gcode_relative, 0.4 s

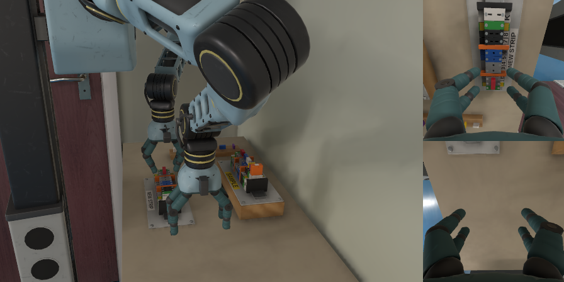R 206 -232 97, 0 0 -100, 99 -15 0, 92, tips 19 -54 131, 19 54 131, -19 54 131, -19 -53 131. L 206 60 87, 0 -1 -100, -99 13 0, 42, tips 18 29 131, 19 -29 131, -19 -33 130, -19 33 130. Base. Camera -5 -832 542, 34 86 -39, 94 -35 3

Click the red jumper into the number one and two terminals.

T1 G91 G1 X0.0 Y0.0 Z0.0 A0.0 B0.0 C0.0 S91.9
T2 G91 G1 X-0.2 Y-0.1 Z2.1 A0.2 B0.0 C0.0 S44.1
T2 M100 (thumb) 0.0 5.1 0.0
T2 M100 (index) 0.0 -4.9 0.0
T2 M100 (middle) 0.0 5.3 0.0
T2 M100 (ring) 0.0 -4.8 0.4
